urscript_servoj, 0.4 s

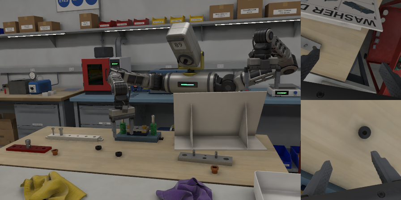R joints 105 29 -110 72 -73 83 -15, 544 -177 92, 0 0 -100, 82 -57 0, 72. L joints 162 70 -130 99 -64 115 -134, 335 395 296, 0 0 -100, -33 95 0, 110. Torso joints 392. Base. Camera 1527 438 467, -89 -42 -19, -42 90 -4
servoj([1.8394, 0.4995, -1.9138, 1.2613, -1.2793, 1.4439, -0.2556]) # right
rq_move(87) # right
servoj([2.8317, 1.2145, -2.2703, 1.7322, -1.1102, 2.0120, -2.3355]) # left
rq_move(0) # left
set_torso([0.392])
set_base([0.000, 0.000, 0.0000])

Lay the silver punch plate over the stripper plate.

servoj([1.8410, 0.5009, -1.9134, 1.2660, -1.2807, 1.4435, -0.2535]) # right
servoj([2.8332, 1.2172, -2.2703, 1.7329, -1.1111, 2.0138, -2.3360]) # left
set_base([-0.001, 0.000, 0.0349])
